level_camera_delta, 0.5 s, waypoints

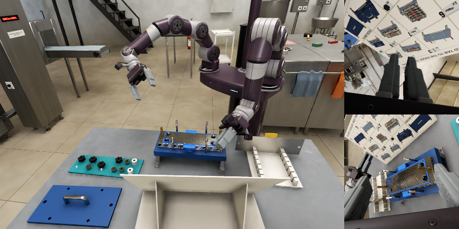R -137 353 788, 37 54 -76, -72 68 13, 93. L 149 455 529, -65 29 -71, 43 -63 -65, 12. Base. Camera 651, -2 52 85, 100 4 0

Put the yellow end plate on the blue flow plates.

R501500500500500500501 L578504523531421518503 B500500500
